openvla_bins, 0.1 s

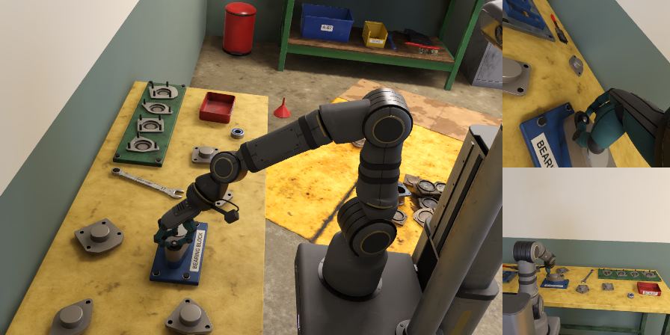R -164 166 1067, -13 80 58, -94 8 -33, 5, tips 16 27 90, 15 52 92, 5 38 53. Base. Camera 836, 11 -81 -58

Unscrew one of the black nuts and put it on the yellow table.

128 128 127 132 99 107 0 128 128 128 128 128 128 128 128 128 128 128 128
